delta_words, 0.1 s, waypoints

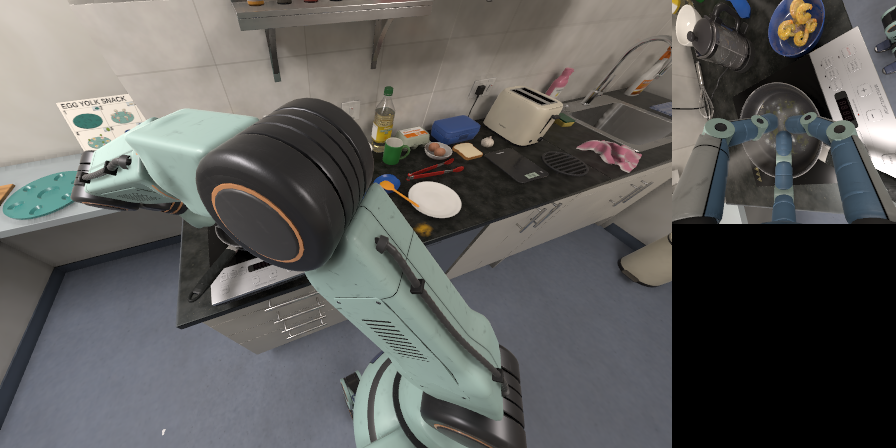R -234 428 366, 41 80 43, -43 59 -69, 9, tips 0 -15 143, 9 5 142, -10 6 142. Base. Head -20 52. Camera 646, 0 78 62, 100 0 0

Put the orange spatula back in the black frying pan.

R right 24 up 11 away 19 tipnear 5 cw 8 tipleft 1 open 16t500494502i509505504m492505504 B500501500
